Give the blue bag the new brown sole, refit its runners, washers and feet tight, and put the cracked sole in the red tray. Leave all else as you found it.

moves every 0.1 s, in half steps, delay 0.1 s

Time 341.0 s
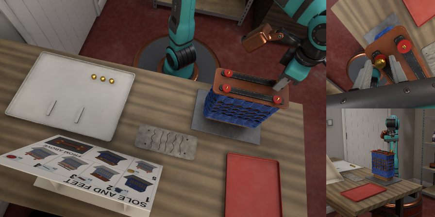C566 R599643335500600500443500418036

R488452505500498500500
R462438513500496500500
R422450522500494500500
R386472533500494500500
R367488539500492500500
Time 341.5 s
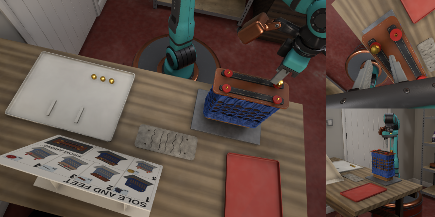C566 R593635337500600500444500417036

R362496539500492500500
R360500539500492502500
R360504539500492502500
R360506539500492502500
R360508539500492502500
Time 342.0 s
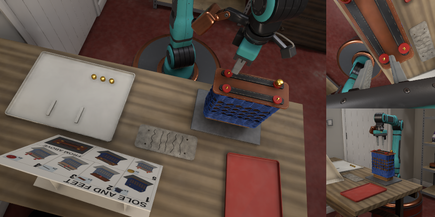C566 R565634344501600500449500414036

R360510539500494502500
R360514539499494504500
R362516539499492504500
R362520539501492504500
R362524539501492502500
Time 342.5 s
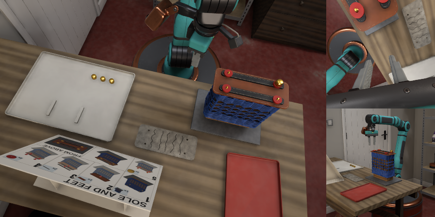C566 R535637351501600500454500411036

R363528538501492502500
R363530538499492504500
R365536538499492504500
R367542539499494504500
R369550537501494504500
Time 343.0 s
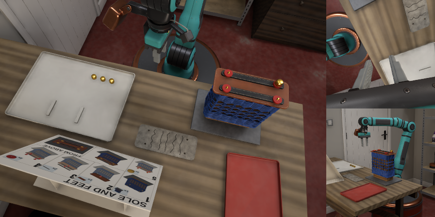C566 R503643360502600500461500408036

R371556536501492504500
R376564535501492502500
R380574534501492502500
R387586531501492502500
R394594529499492504500
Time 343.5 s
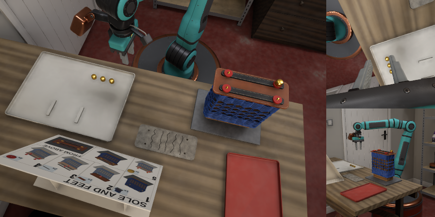C566 R479655366501600500465500406036

R407604526500492502500
R420614523500492502500
R435624521501492502500
R453628515501492504500
R468620511
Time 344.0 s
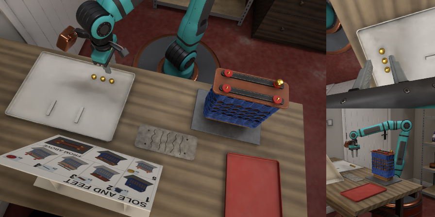C566 R460678370501600500471500404036

R484602506500494502500
R493572504
R497538503
hold
hold
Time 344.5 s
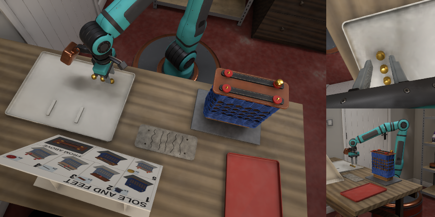C566 R456698372501600500475500403036

hold
R502514500
R504530501
R504540501
R502538500
R502524500
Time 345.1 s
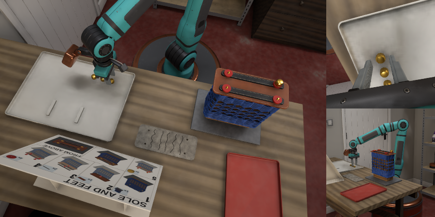C566 R456702372500600500475500403036

hold
hold
R501498502
hold
hold
R501498502500500500464
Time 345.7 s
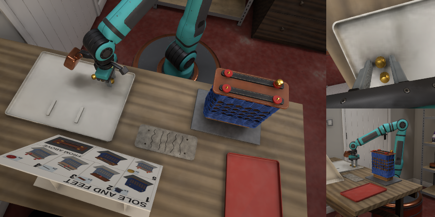C566 R456705372500600500475500403036

hold
hold
hold
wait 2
R502468500500484500500
R504434499500466500500
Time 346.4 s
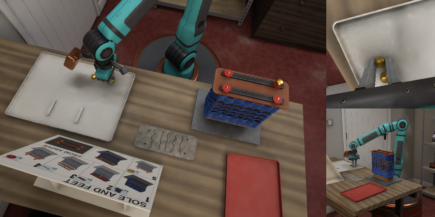C566 R456705372500600500475500403021

R509398498500436502500
R516380496500414500500
R525370492500398500500
R534368488500392500500
R549374486498390500500
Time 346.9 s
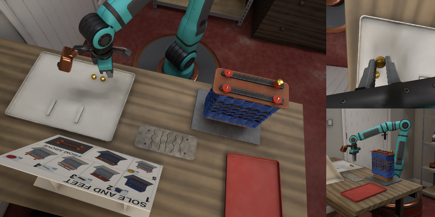C566 R458686371500600500522500402021

R561380480499390498500
R574388475499390498500
R583396472500390498500
R595406468500388498500
R602416464500388498500
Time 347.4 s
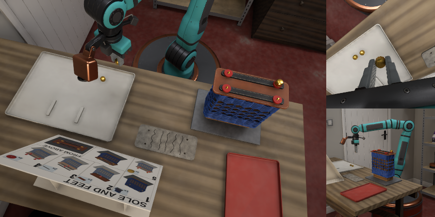C566 R469663367499600500582501443021

R609426461499390498500
R614436459499390498500
R618444458499390498500
R622452457500390498500
R624460457501390496500
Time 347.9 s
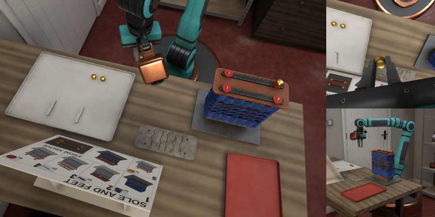C566 R494645358499600500595501530021

R627466456501390496500
R627472456501390496500
R627476454500390498500
R629482454500388498500
R629486454501388496500
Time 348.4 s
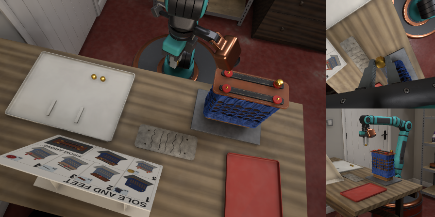C566 R518638349499600500550500587021

R632490453501388496500
R630494452501390496500
R632496453500390498500
R631496455500390498500
R632498453500390498500
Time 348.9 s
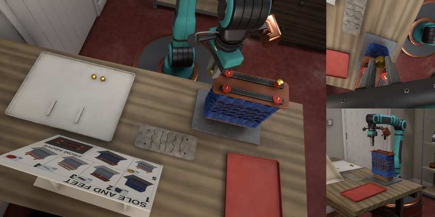C566 R548636339499600500462500592021

R632500453500390498500
R632502453500388498500
R629500454500388498500
R627500456500392498500
R618502458500400498500
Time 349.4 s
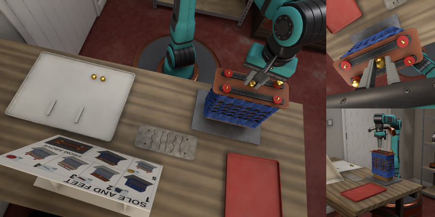C566 R576635329499600500406499534021

R597508467500418498500
R570512476500440498500
R538508487499466498500
R516504496498484500500
R504500501
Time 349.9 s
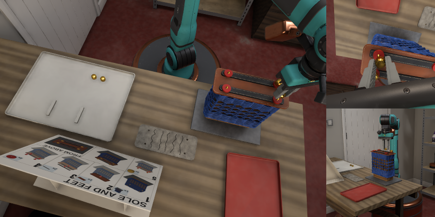C566 R595637322500600500402500478021

hold
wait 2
R498498501
R498500501
R498504501
R500508502
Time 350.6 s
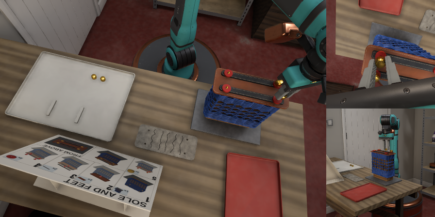C566 R596638322500600500403500476021

R499510504
R499510504
R498510501
R498512501
R498512501
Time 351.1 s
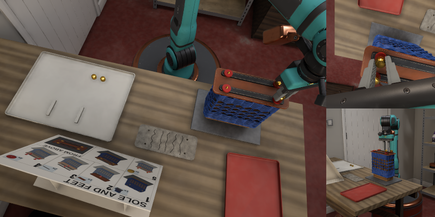C566 R596640322500600500403500476021

hold
hold
R498498501
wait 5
R498498501500546500500
R498498501500594500500
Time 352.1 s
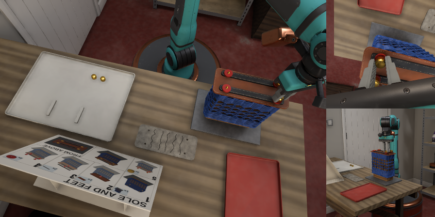C566 R596642322500600500403500476021

R498498501500628500500
R498498501500638500500
R498498501500640500500
R498498501500640500500
R498498501500640500500
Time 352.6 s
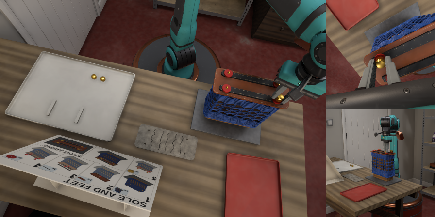C566 R596642322500600500417500556021

R498498501500642500500
R500498502500642500500
R500498502498642500500
R500498502498640500500
R498498501498640500500
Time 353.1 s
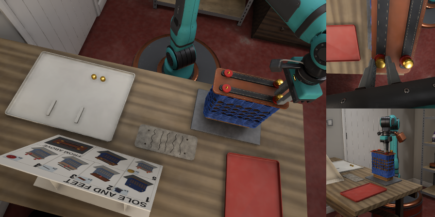C566 R596642322500600500507500600021

R498498501498640500500
R498498501498640500500
R498498501500640500500
R498498500500640502500
R498498500500640502500
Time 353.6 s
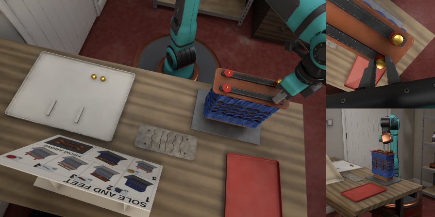C566 R596642322500600500590499544021

R498498500500640502500
R498498500500640502500
R498498501500640502500
R498498501500640502500
R498498501500640502500
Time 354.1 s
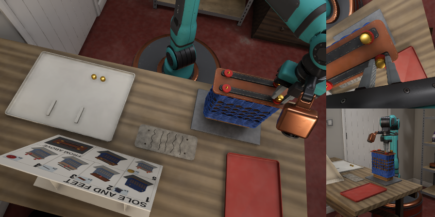C566 R596642322501600500588500453021

R498498501500640502500
R498500501500640502500
R498500501500640500500
R498500501502640500500
R498500501502640500500
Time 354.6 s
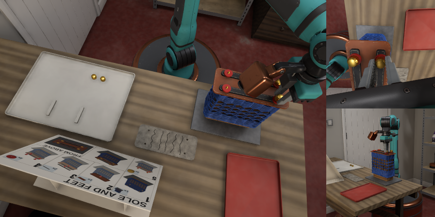C566 R596642322500600499493499400021

R498500501502632500500
R498500501500592500500
R498500501500548500500
hold
hold
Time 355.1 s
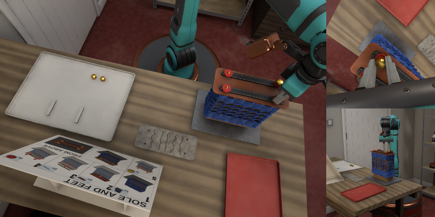C566 R596642322500600500424500435021

hold
hold
R498498501500500500500
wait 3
R498498501500456500510
R498500501500414500500
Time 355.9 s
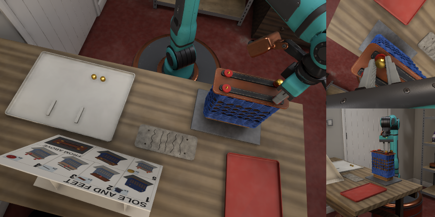C566 R596642322500600500421500438022

R500500502500378500500
R500498502500366500500
R499496504500362500500
R499496504500360500500
R499498504500360500500
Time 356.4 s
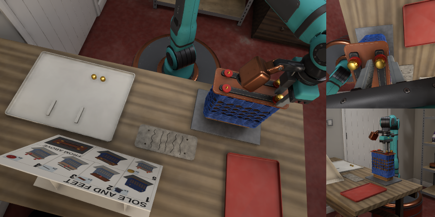C566 R596642322500600500500500400031

R500498502498360500500
R498498501498360500500
R498498501498360500500
R498498501500360500500
R500498502500360500500
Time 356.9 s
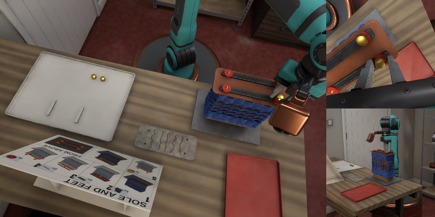C566 R596642322500600500587500450031

R500498502500360500500
R499496504499360498500
R497496503500360498500
R497498503500360498500
R498498501500362500500
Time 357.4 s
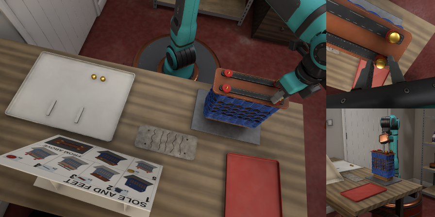C566 R596642322500600500586500550031

R500498502500362500500
R500496502500360500500
R500498502500360498500
R498498501500360498500
R498498501500360500500
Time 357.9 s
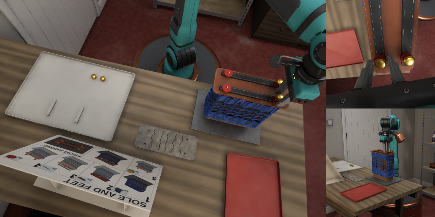C566 R596642322500600500510500599031

R500498502500360500500
R500498502502360500500
R500498502502360500500
R498498501500360500500
R500496502500360500500
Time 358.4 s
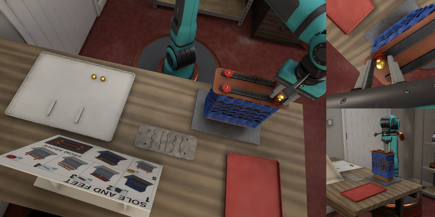C566 R596642322500600500413500550031

R500496502500364502500
R500498502500398502500
R498498501500444502500
hold
R499498504500496500500
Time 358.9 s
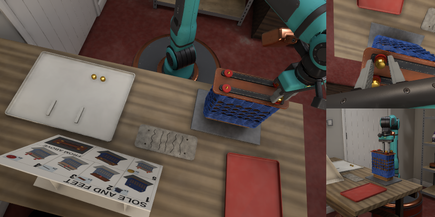C566 R596642322500600500403500477031

R499498504
hold
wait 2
R500498502500546500469
R500498502500594500500
R500498502500628500500
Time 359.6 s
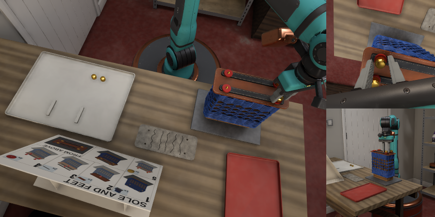C566 R596642322500600500402500481023

R498498501500638500500
R498498501500640500500
R498498501500640500500
R498498501500640500500
R498498501500640500500
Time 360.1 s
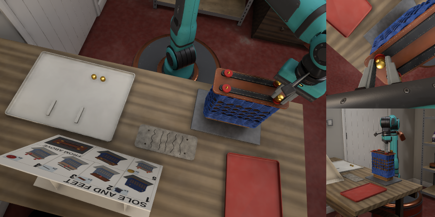C566 R596642322500600500431500572021

R498498501498640500500
R498498501498640500500
R498498501498640500500
R498498501498640500500
R498498501500640500500
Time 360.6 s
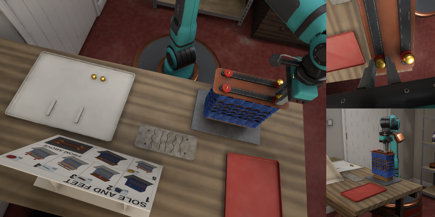C566 R596642322500600500528500596021

R498498501500640500500
R498498501500640502500
R498498501500640502500
R498498501500640502500
R498498501500640502500
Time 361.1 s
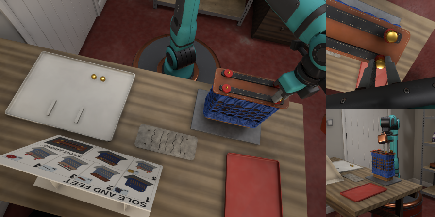C566 R596642322500600501597499524021

R498498501500640502500
R498498501500640502500
R498498501500640502500
R498498501500640502500
R498498501500640502500
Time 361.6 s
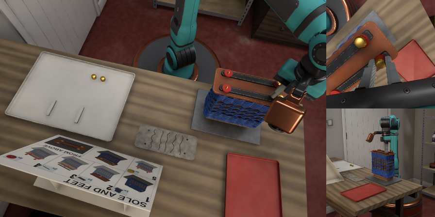C566 R596642322501600500569499428021

R498498501502640500500
R498498501502638500500
R498498501502638500500
R498498501502640500500
R498498501502632500500
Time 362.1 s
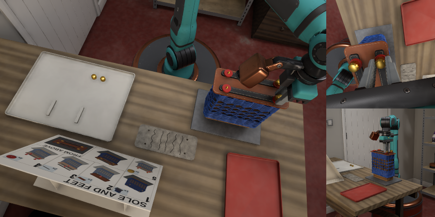C566 R596642322500600499473500404021

R498498501502594500500
hold
R498498501500516500500
hold
hold
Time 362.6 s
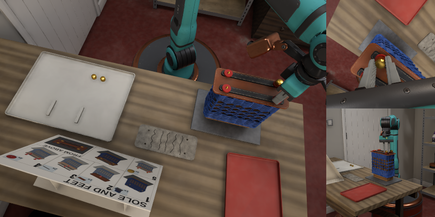C566 R596642322500600500422500438021

hold
R498498501500452500510
R498498501500406500500
R498498501500370500500
R500496502500362500500
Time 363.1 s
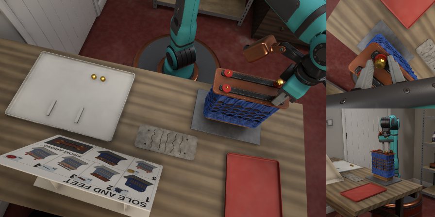C566 R596642322500600500437500422031

R500496502500360500500
R500498502500360500500
R499498504498360500500
R499498504498360500500
R499496504498360500500
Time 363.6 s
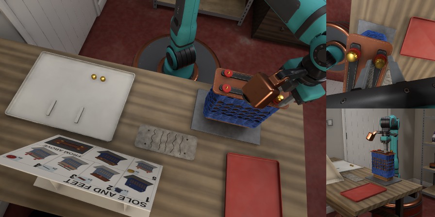C566 R596642322500600501535501406031

R500498502500360500500
R500498502500360500500
R498498501500360498500
R498498501500360498500
R498498501499360498500
